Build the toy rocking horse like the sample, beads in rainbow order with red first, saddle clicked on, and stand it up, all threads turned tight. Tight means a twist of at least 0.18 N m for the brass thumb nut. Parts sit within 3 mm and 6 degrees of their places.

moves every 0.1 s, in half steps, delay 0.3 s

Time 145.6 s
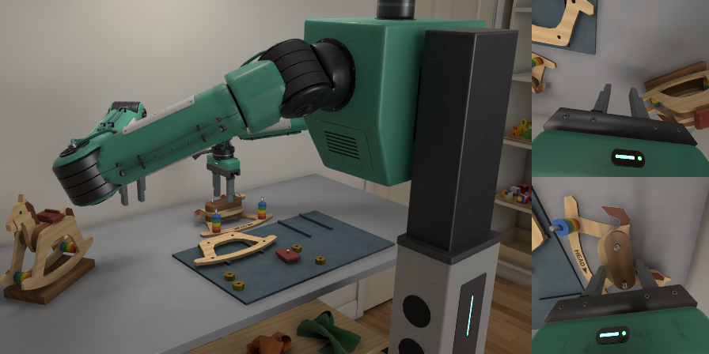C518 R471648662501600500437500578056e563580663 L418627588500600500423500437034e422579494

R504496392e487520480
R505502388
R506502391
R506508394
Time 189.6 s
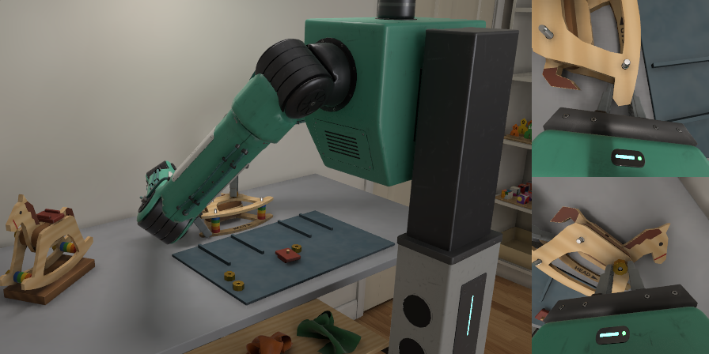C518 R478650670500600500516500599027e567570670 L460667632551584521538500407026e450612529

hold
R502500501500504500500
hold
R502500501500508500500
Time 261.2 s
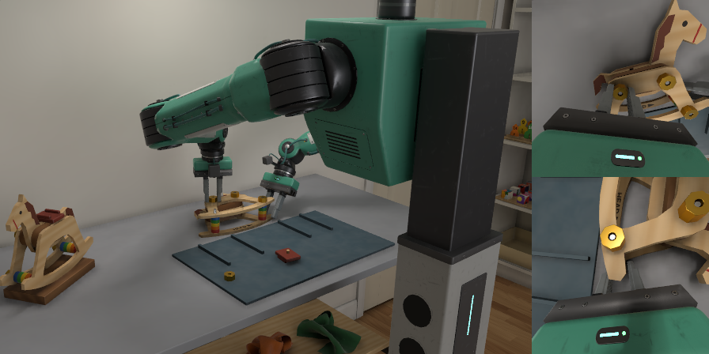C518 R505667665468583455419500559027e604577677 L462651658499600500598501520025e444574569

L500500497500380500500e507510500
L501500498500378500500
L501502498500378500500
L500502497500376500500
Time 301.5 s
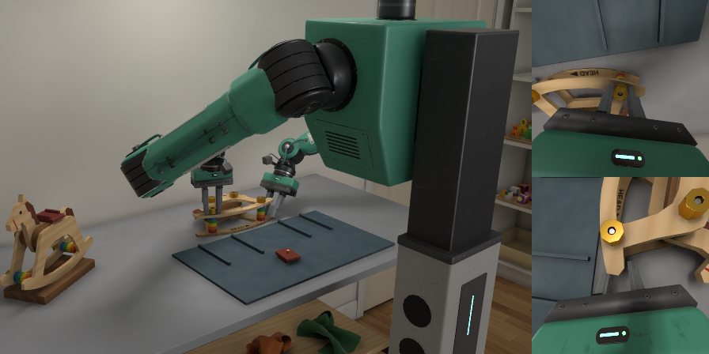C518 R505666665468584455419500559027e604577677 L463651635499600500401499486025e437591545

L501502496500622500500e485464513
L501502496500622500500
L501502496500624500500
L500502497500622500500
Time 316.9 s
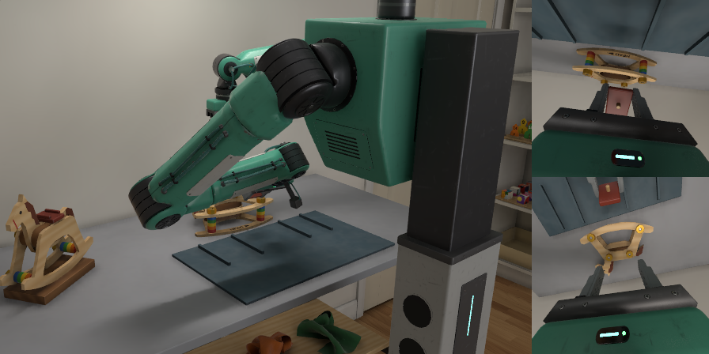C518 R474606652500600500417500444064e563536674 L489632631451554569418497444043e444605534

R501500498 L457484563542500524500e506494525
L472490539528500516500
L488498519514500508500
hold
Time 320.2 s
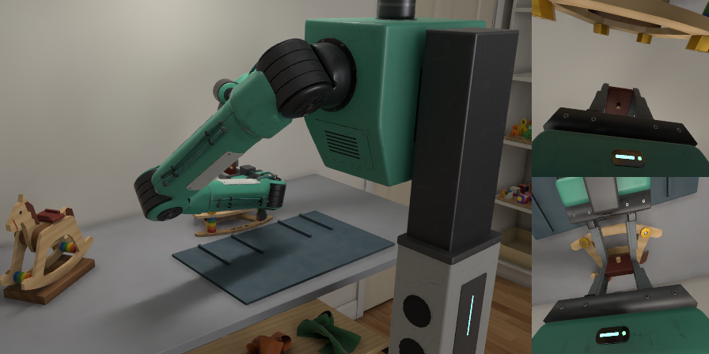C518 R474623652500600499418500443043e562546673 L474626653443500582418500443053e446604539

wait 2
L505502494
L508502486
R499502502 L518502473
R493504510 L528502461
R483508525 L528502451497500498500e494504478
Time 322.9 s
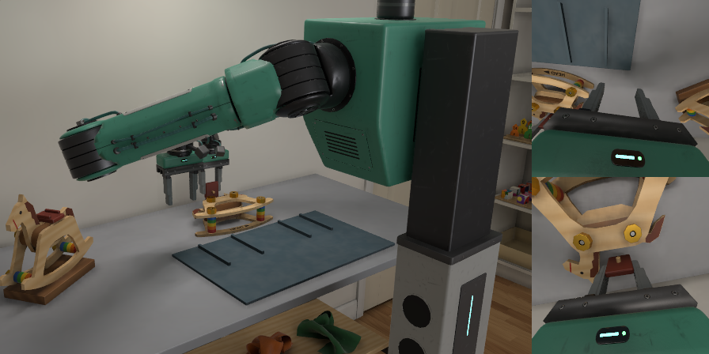C518 R460650674500600500418500443043e546563659 L445631601500600500418500443058e419573511

hold
hold
R503500500
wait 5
R503506500
R504514501
R506526499502500501500
R505534496
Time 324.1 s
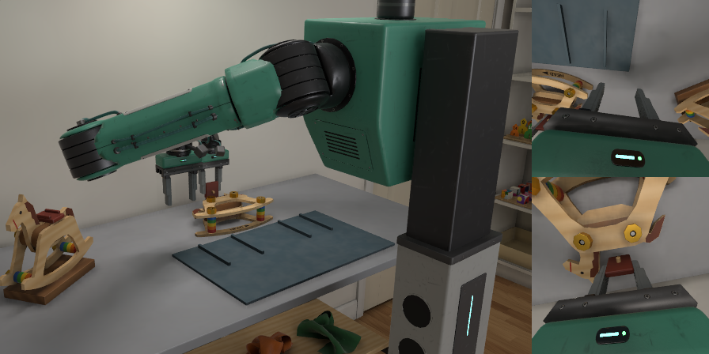C518 R460650674500600500418500443043e546564658 L446631601500600500418500443058e419573511

R505538496
R505536496500502503500
R506528495
R508518493
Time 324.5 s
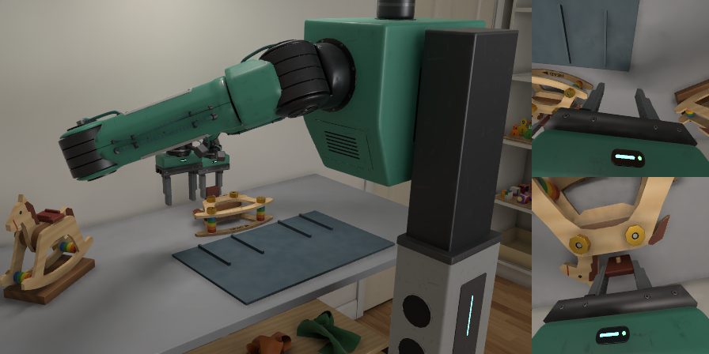C518 R460654674500600500418500443043e546566657 L446631601500600500418500443058e419573511

R509510492
R511504489
R511502489
R511500489
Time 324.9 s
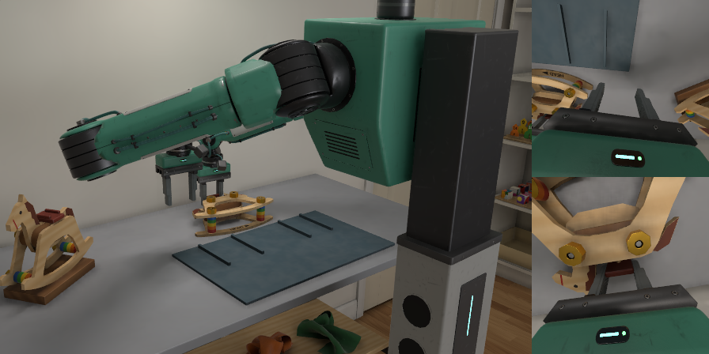C518 R461661673499600501417499444043e546570656 L446631601500600500418500443058e419573511

R507500490
R505498494
R505498496 L501500498
hold
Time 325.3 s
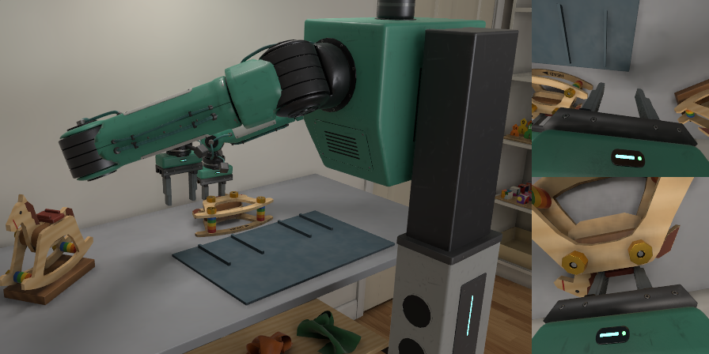C518 R462661670499600501417499444043e548569658 L446631601500600500418500443058e419573511

hold
hold
hold
hold
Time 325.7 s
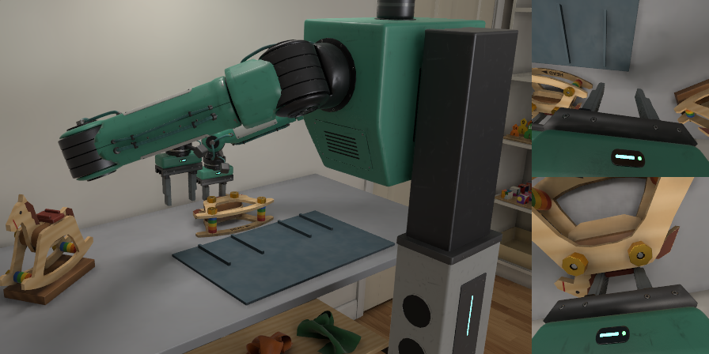C518 R463661670499600501417499444043e549569658 L445631601500600500418500443058e419573511

R504498498
hold
hold
hold
R504498498500500500510
R504498498500500500506
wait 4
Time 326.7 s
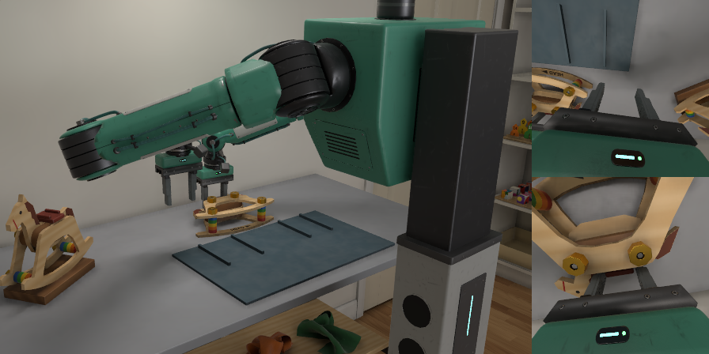C518 R463661670499600501417499444049e549569659 L445631601500600500418500443058e419573511

R503500500
R503498500 L504500501500502500537
R503490500 L509504512500510500500
R503476500 L512508527500520500500
R503456500 L519512550500536500500
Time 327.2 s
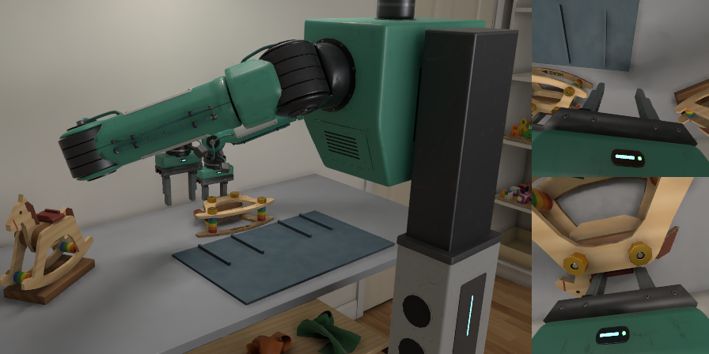C518 R463660670499600501417499444049e549569659 L445631601500600500418500443068e419573511

R507438500 L529516570500552500500
R522434497 L534518584502562501500e518500592
R545440497 L534518587502564501500e521496594
R579454492 L534518587502566501500e527496593
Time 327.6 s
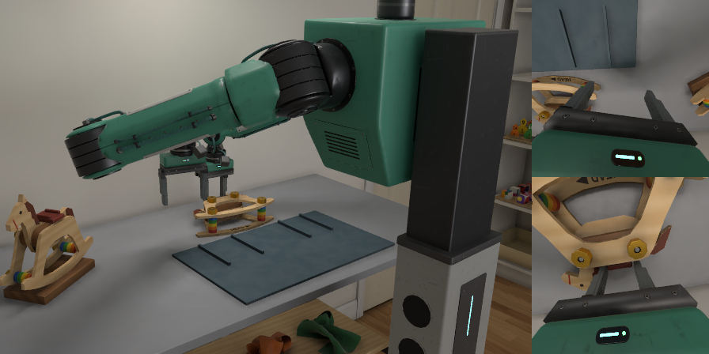C518 R463652669499600501417499444049e551564662 L449633610500600499406500465095e421575522

R607468489 L536520588502566501500e532498593
R625474488e606460559 L535518590502566501500
R631478487 L536520588502566501500
R634478487 L534520587500566500500
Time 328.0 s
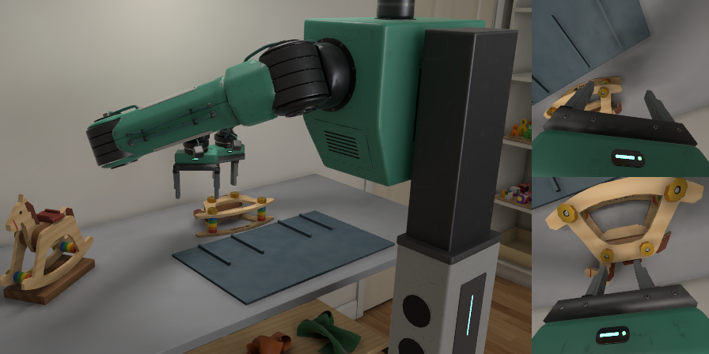C518 R474642669499600501417499444049e560557670 L455636626500600499400500506095e424574536

R634478487500500497500 L534520587500566500500
R632478485 L533518586503564500500
R631480484 L529516578503560500500
R628482485 L521512559502546501500
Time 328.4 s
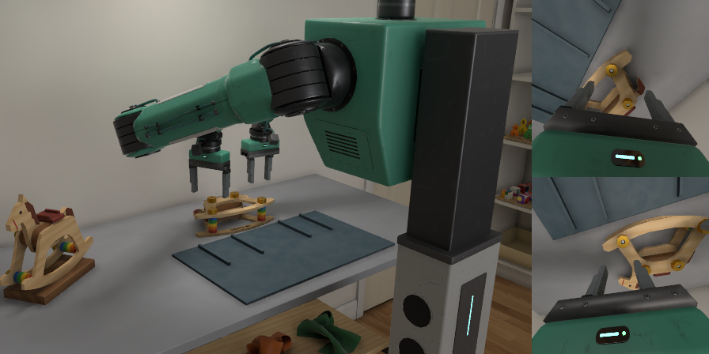C518 R501637666498600501417499444049e584550681 L462640645499600499414500551095e433574554

R618482487 L515508537502530501500
R589486490 L506506515502514501500
R557490491e551486496
R528496493e520488497 L497502498e501492506
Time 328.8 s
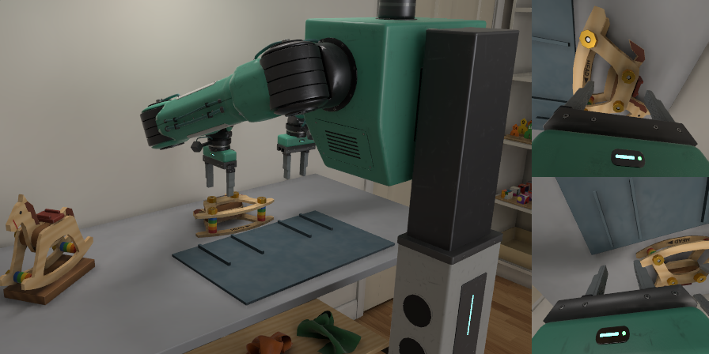C518 R530632663499600501417499444049e615544685 L468644660499600499441500581095e445573571

hold
R501502498498500499500
hold
hold
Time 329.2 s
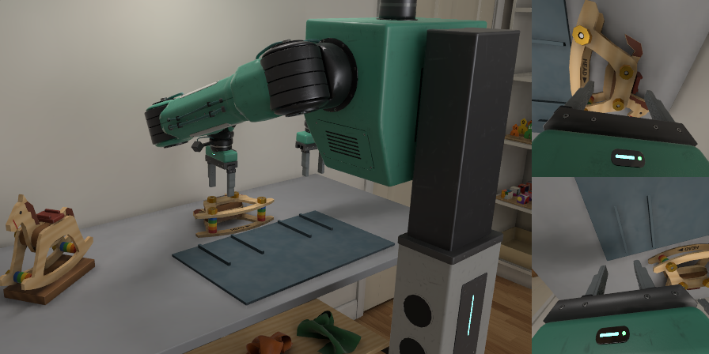C518 R538630662499600501417500444049e622542684 L468644661499600499443500582095e446573572

hold
hold
R497502498 L498500496
R495504496
L498500496
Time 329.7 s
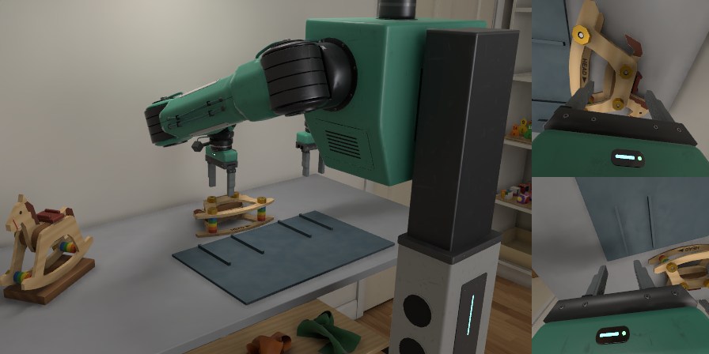C518 R538631662500600500417500444049e622542684 L468644661499600500443500582095e446573572

hold
hold
hold
hold
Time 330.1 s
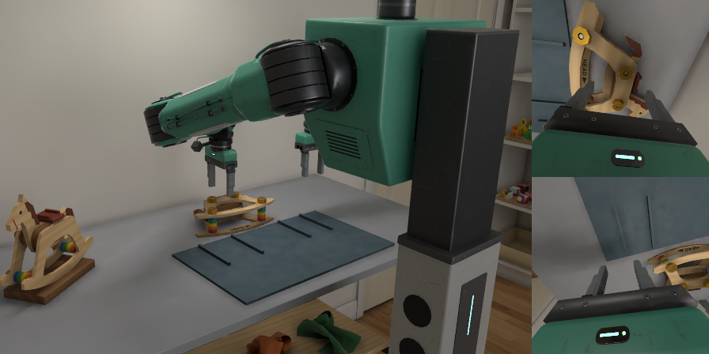C518 R538631662500600500417500444049e621543684 L468644661499600500443500582095e446573572

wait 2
L500508497
L501516498501502498500
L501532498501504498500
L501544498
L501554498
L501556498
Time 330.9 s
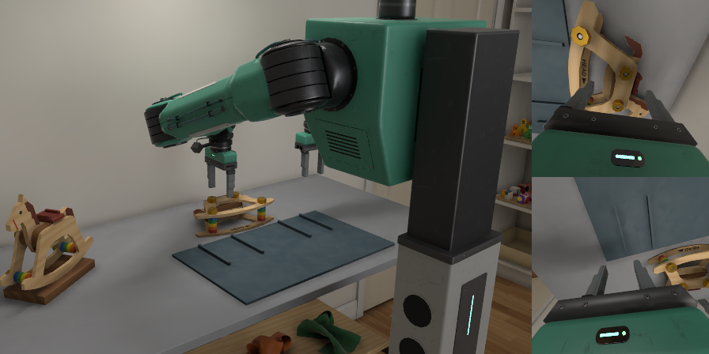C518 R538631662500600500417500444049e621543684 L468646661499600500443500582095e447574572

L502554497
L500544497
L500532497
L498518499
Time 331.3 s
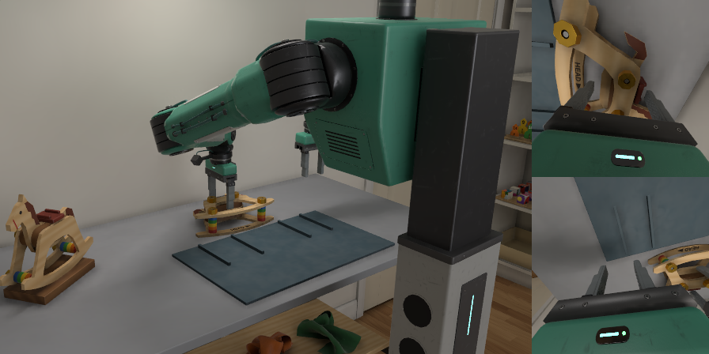C518 R538631662500600500417500444049e621543684 L468657661500600500444500583095e451580572

hold
L500502497
L500500497500502500465
hold
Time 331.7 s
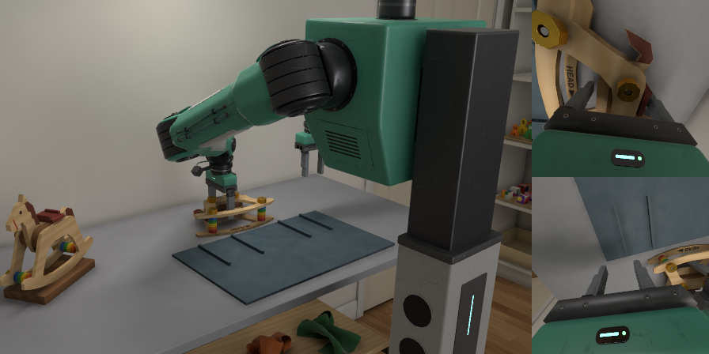C518 R538631662500600500417500444049e621543684 L468663661499600500444500583095e452582573

hold
hold
hold
hold
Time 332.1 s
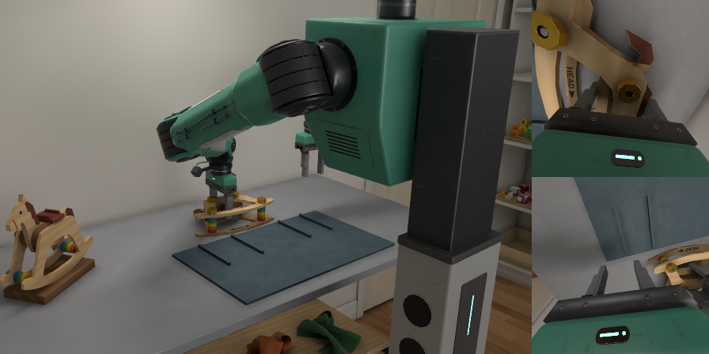C518 R538631662500600500417500444049e621543684 L468663661499600500445500583077e452582573

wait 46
L501496496
L501488496502498501500
L502474497508500506500e479480494
L501460498516500509500
L501452496526500515500
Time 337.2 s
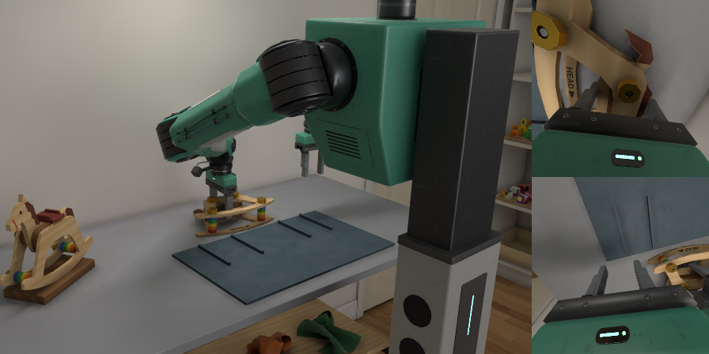C518 R538631662500600500417500444049e621543684 L468662661499600501444499583077e452582572

L500452493533500520500
L502454494536500522500
L502456494536500522500
L504462495535500524500
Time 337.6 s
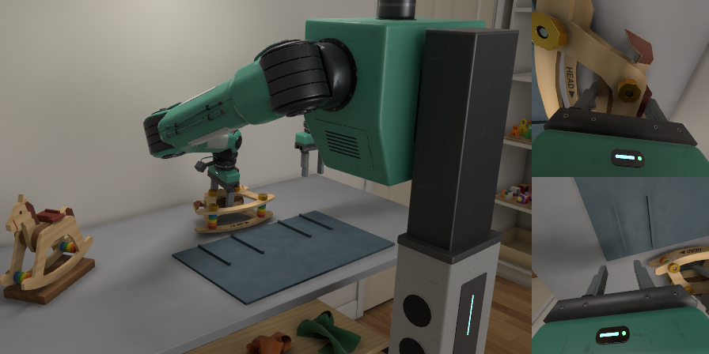C518 R538631662500600500417500444049e621543684 L468655661489598515445482582077e446579568

L503466492536500525500
L504468491537500524500
L504468491537502524500
L503472492537502524500
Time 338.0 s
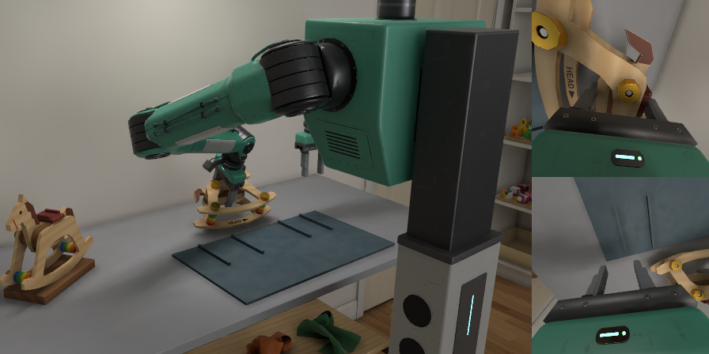C518 R538631662500600500417500444049e621543684 L468647661472587540451451573077e439577561

L504476491536500525500e498516483
L503480490536500525500e501518486
L503480492539500525500e505522486
L504486491539500525500e510526487
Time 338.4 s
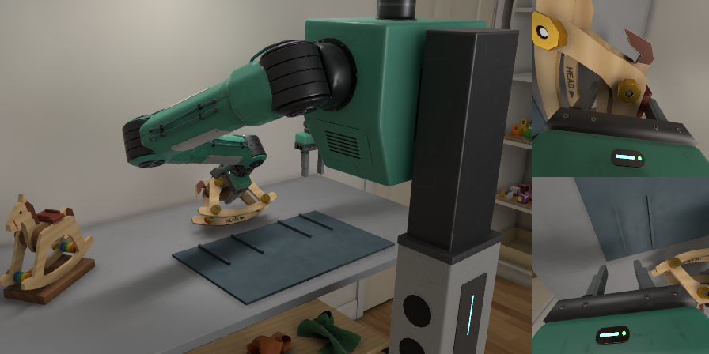C518 R538631662500600500417500444049e621543684 L469641659457564564465423553077e436581554

L504488491538500526500
L503492492536500525500
L503496492537500524500
L503498492536500522500
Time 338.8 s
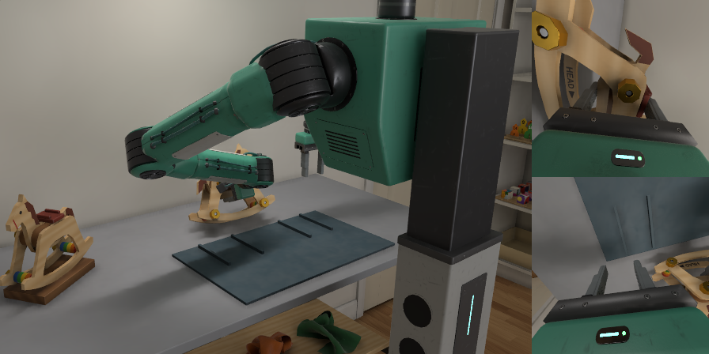C518 R538631662500600500417500444049e621542684 L470638658447535577481406529077e439587552

L506502492530500520500e521522506
L505508494522500514500e516514509
L502512494512500507500
L500514497505500504500
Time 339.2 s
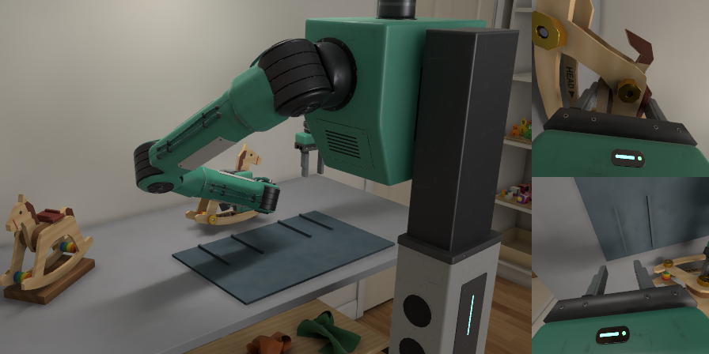C518 R538631662500600500417500444049e621542684 L471638657444506583496400505077e443594551

L500512497
L500510497
hold
L500508497
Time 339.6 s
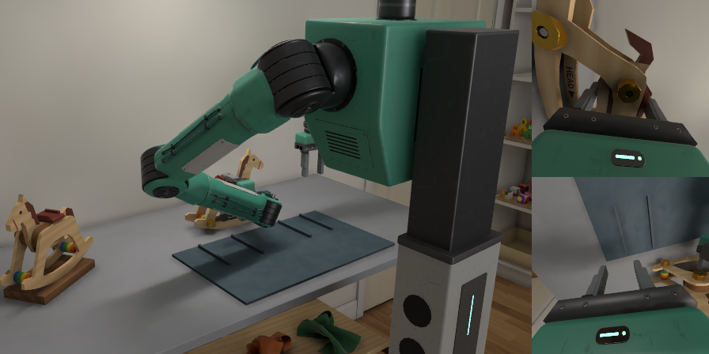C518 R538631662500600500417500444049e621543684 L471640657444499583501400500077e446596552

hold
hold
hold
L500508497498500499518
hold
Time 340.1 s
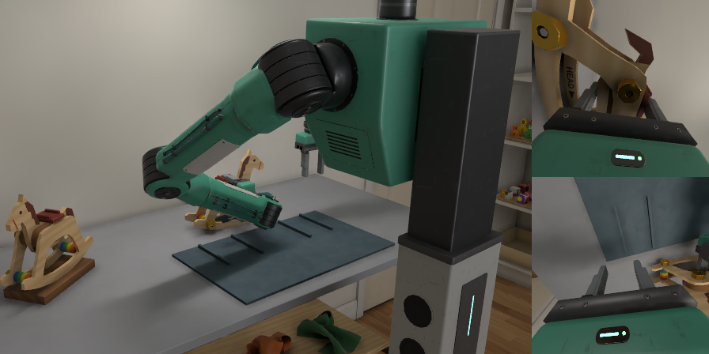C518 R538631662500600500417500444049e621543684 L471640657444498583501400499077e446597552

hold
hold
hold
L502502491
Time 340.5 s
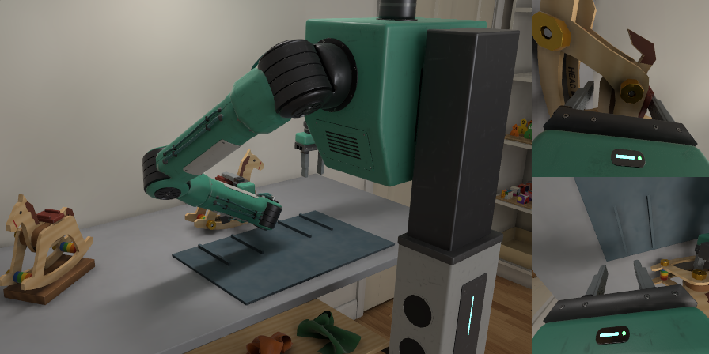C518 R538631662500600500417500444049e621543684 L471641657444499583501400499095e446597552

L508502483
L518500471
L528498461
L532496452e495504486
L533494450e494502485
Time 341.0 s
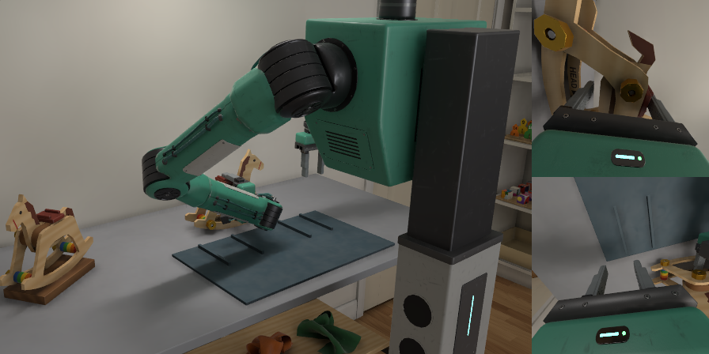C518 R538631662500600500417500444049e621543684 L472641655444499583501400500095e446598550

L532482452e491498486
L530470455e488496486
L521466466e487492490
L513470477e489492494
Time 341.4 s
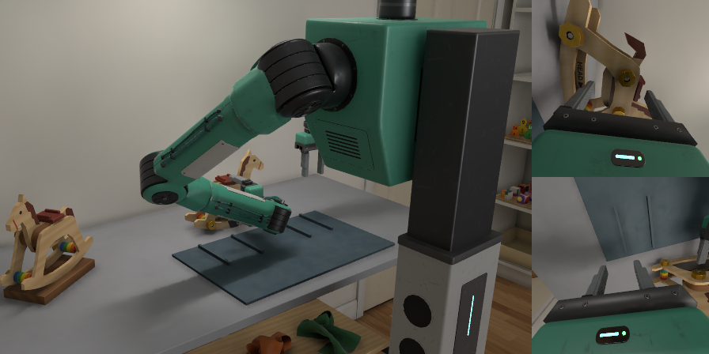C518 R538631662500600500417500444049e621543684 L479640645444499583500400500095e445599547

L507482488
hold
hold
hold
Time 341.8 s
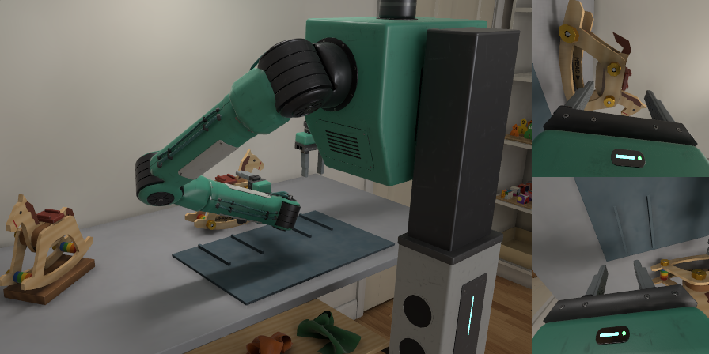C518 R538631662500600500417500444049e621543684 L483633639444499583500400500095e443598545

hold
hold
L501502498
hold
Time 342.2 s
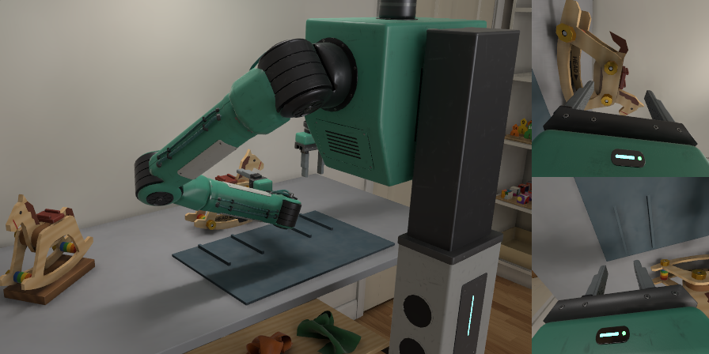C518 R538631662500600500417500444049e621543684 L483633639444499583501400499095e443598545

hold
hold
hold
hold
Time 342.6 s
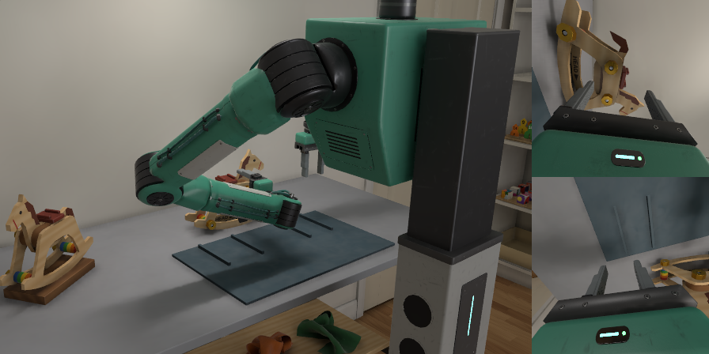C518 R538631662500600500417500444049e621543684 L483633639444499583501400499095e443598545

done
